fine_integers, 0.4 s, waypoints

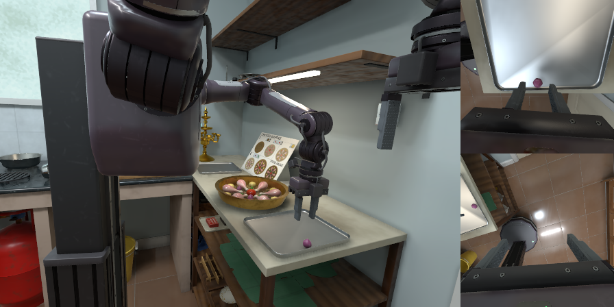R 421 -293 373, 0 0 -100, 0 -100 0, 110. L 475 73 99, -1 1 -100, 99 12 -1, 42. Base. Camera 120 -542 410, 17 97 -19, 99 -16 5
42090,-29251,37313,-31409,1,32,11000,47520,7337,9926,-20681,-23448,-70,4242,0,0,0

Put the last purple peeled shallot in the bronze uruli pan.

42083,-29226,37346,-31408,1,33,11000,48149,4908,7020,-20129,-24090,-7,4242,-6,21,2
